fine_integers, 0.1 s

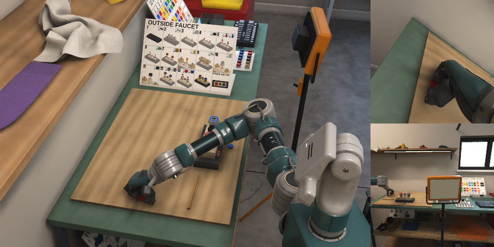R 442 -484 8, -1 -1 -100, 82 -58 0, 18, tips 17 24 106, 17 70 107, 6 43 74, -10 40 66, -21 39 60. Base. Camera 440 607 1152, -11 -79 -60, -99 14 0
44214,-48362,819,27837,14444,-285,1818,1679,2355,10639,1687,7000,10749,611,4346,7446,-988,4024,6601,-2118,3892,5962,0,0,0

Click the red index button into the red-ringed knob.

44125,-48448,1223,27846,14449,-298,1350,1729,2755,10639,1738,6599,10798,610,4347,7505,-997,3967,6603,-2087,3868,6015,2,-15,-1
